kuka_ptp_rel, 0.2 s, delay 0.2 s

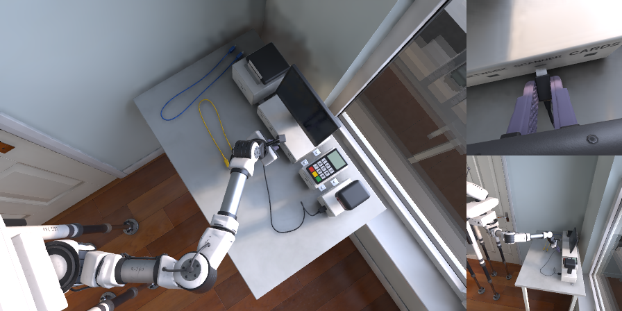R joints 35 105 -105 85 -100 54 52, 936 69 54, 54 5 -84, 10 -100 1, 16. Torso joints 600. Base. Camera 685 -113 1182, 9 19 -98, 89 -46 0

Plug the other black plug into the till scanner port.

PTP_REL {A1 -0.88, A2 -0.56, A3 -0.06, A4 -1.82, A5 0.37, A6 0.02, A7 -1.11}
GRIP(8.9)
SET_base({forward -0.4, left -0.1, turn_left -0.01})
